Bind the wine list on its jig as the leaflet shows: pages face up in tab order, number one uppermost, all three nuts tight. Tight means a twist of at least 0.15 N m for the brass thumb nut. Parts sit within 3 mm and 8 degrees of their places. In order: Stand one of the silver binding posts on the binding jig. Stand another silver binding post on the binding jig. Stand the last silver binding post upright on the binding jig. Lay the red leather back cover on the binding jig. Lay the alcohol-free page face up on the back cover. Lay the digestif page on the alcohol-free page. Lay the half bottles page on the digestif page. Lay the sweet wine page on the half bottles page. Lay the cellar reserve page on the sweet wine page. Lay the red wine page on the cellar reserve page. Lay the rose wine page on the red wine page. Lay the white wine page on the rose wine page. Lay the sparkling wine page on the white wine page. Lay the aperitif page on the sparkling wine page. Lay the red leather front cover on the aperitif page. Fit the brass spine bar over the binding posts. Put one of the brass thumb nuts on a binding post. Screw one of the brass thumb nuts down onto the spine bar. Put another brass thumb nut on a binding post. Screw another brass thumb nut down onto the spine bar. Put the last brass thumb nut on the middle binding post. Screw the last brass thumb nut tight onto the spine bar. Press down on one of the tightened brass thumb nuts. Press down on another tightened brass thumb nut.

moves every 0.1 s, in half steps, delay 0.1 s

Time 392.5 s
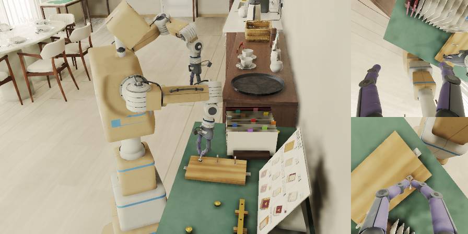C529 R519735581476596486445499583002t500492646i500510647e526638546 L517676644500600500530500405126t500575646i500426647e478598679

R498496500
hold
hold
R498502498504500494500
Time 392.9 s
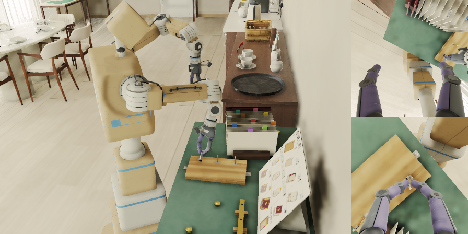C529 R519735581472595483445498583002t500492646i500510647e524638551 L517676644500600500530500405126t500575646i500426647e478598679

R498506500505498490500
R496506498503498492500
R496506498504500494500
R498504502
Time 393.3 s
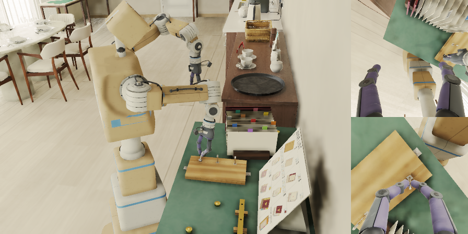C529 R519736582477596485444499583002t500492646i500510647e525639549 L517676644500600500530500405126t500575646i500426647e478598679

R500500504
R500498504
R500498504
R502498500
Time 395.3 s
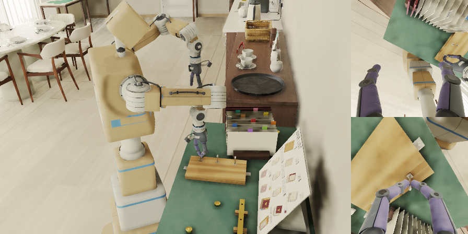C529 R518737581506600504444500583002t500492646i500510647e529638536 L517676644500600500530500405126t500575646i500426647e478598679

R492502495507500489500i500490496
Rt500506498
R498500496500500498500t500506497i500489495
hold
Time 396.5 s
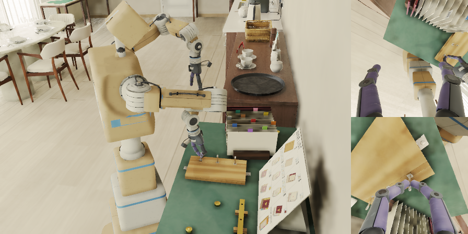C529 R517737580519597515438500578001t500492646i500510646e529640532 L517676644500600500530500405126t500575646i500426647e478598679

R496500498502516496500i500491497
R496500500502520496500t500506498i500490496
R496500500502518498500i500489495
R498500498502504498500
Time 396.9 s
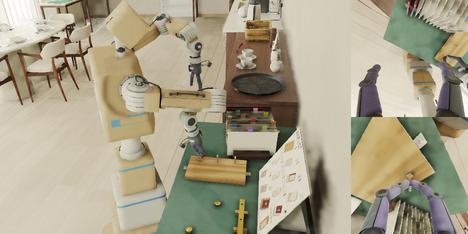C529 R517737580523596514445501584001t500492646i500510647e529641534 L517676644500600500530500405126t500575646i500426647e478598679

R498500496502490498500t500506497
R498500496502484498500e503496486
R498500496502484496500
R498500498502494496500
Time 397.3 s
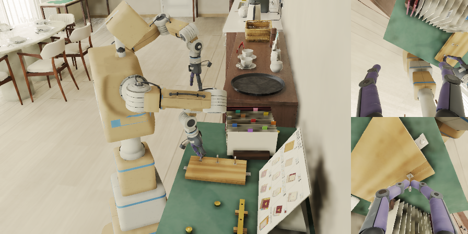C529 R517737580523596517440500580001t500492646i500510646e529641532 L517677644500600500530500405126t500575646i500426647e478598679

R498502498500506500500
R498502500500510500500
R498502500500510500500
R498504498498504500500
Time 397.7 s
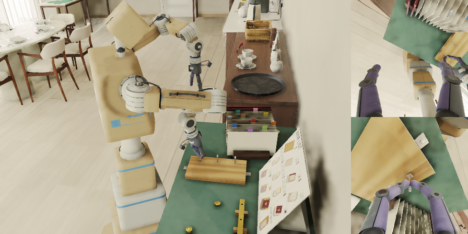C529 R517738580525595517442500582001t500492646i500510646e529641533 L517676644500600500530500405126t500575646i500426647e478598679

R498504498498498500500
R498502498500496500500
hold
hold
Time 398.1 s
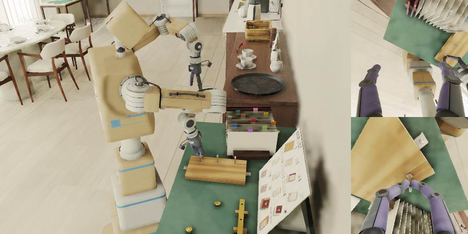C529 R517738580525595518442500581001t500493645i500510646e529642533 L517676644500600500530500405126t500575646i500426647e478598679

hold
R498502498494500498500
R496500500490500495500
R496500502489500493500
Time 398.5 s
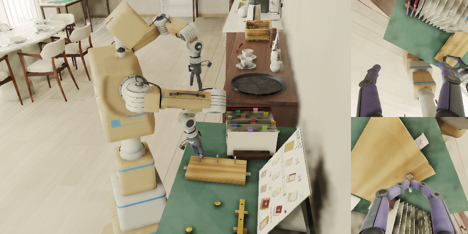C529 R517738580526595515442503581001t500493645i500510646e528642534 L517676644500600500530500405126t500575646i500426647e478598679

R496500502489502493500
R494500502492502495500
R494500502494500496500
hold
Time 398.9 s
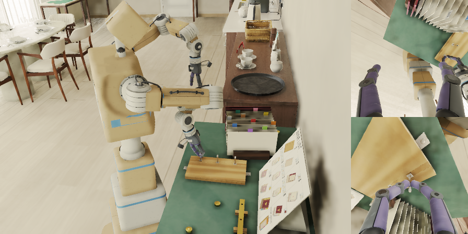C529 R516738581530595510442510581001t500492646i500510646e527642542 L517676644500600500530500405126t500575646i500426647e478598679

hold
hold
R498500498502500502500
R498500498506500504500
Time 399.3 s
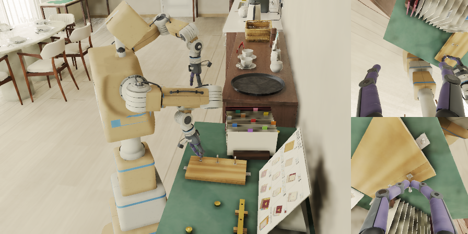C529 R516738581530595509442511581001t500492646i500510646e526642544 L517676644500600500530500405126t500575646i500426647e478598679

R498500496508500505500
R500502494511502507500 L498498498
R499502492511500509500
R502500494511500507500
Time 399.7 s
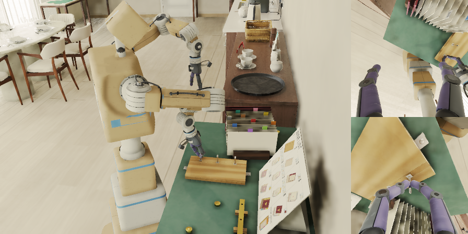C529 R517739580526595515442503581000t500494645i500506645e528642537 L517677644500600500530500405126t500575646i500426647e478598679

R502498496508500505500t500505498i500493498
Rt500501501i500499502
R498498498502500502500
Rt500499500i500500501
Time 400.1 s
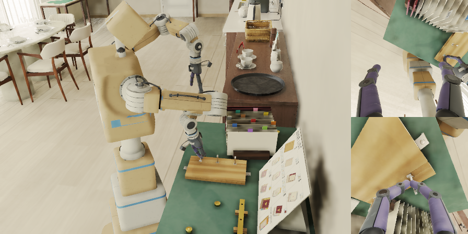C529 R517739580523595519442498581000t500493646i500507647e529643530 L517676644500600500530500405126t500575646i500426647e478598679

Rt500505498i500493497
Rt500505498i500494497
Rt500508497i500490495
Rt500504499i500495498
R498498500498498500500
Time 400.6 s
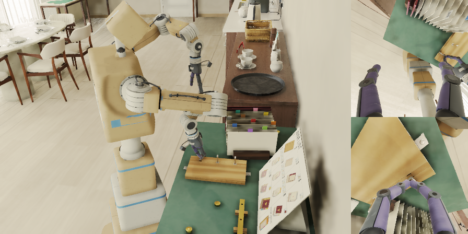C529 R517739580523595520442497581000t500494646i500506646e529643529 L517676644500600500530500405126t500575646i500426647e478598679

R498498498494486502500
R498496496488474503500t500503498i500495498
R498496496484470503500
R498498496484468505500
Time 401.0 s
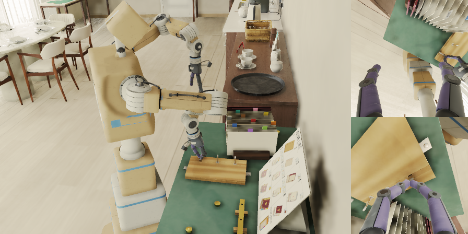C529 R517739579519597517432501573000t500494646i500507647e529642529 L517676644500600500530500405126t500575646i500426647e478598679

R496498496486466507500
R498496496486466507500i500496498
R498496496486466507500
R498498496486466507500
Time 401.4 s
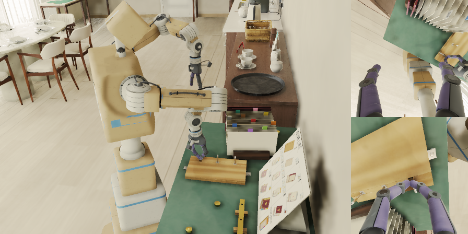C529 R517739578511599510416504554000t500494646i500507647e529639532 L517677644500600500530500405126t500575646i500426647e478598679

R498500496488466507500
R498500496489466509500
R498500496489468509500e497490520
R498502496491472509500t500502498
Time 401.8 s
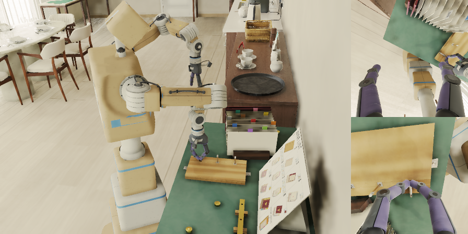C529 R516739577503600503405502531000t500494646i500507647e529637535 L517677644500600500530500405126t500575646i500426647e478598679

R498510498496484504500
R498518498t500502499
R498514502
R498504506
